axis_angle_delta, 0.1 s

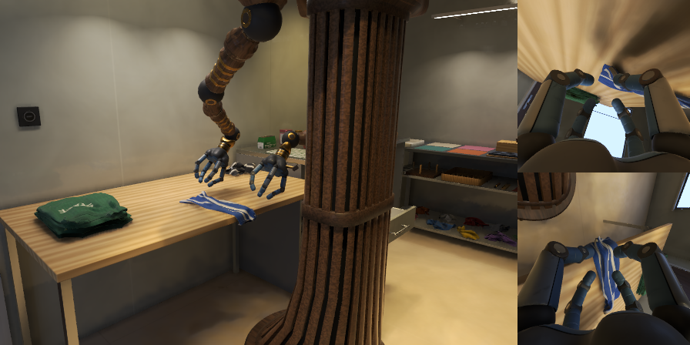R 319 -7 884, 0 67 -74, 71 53 47, 56, tips 0 -38 179, 38 0 179, 0 38 179, -37 0 179. L 669 41 885, 0 67 -74, -33 -70 -63, 56, tips 0 38 179, 38 0 179, 0 -38 179, -38 0 179. Base. Camera -752 1102 1319, 68 -70 -22, -71 -70 0

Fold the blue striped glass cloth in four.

right position: 0.0 -0.1 0.2; rotation: -0.93 -0.09 0.35 0.8; gripper: 5.6; index: 0.0 0.0 0.0; middle: 0.0 0.0 0.0; ring: 0.0 0.0 0.0
left position: -0.2 0.1 0.3; rotation: -0.46 0.55 -0.70 1.8; gripper: 5.6; thumb: 0.0 -0.1 0.0; index: 0.0 0.0 0.0; middle: 0.0 0.1 0.0; ring: 0.0 0.0 0.0
base: 0.0 0.0 0.0
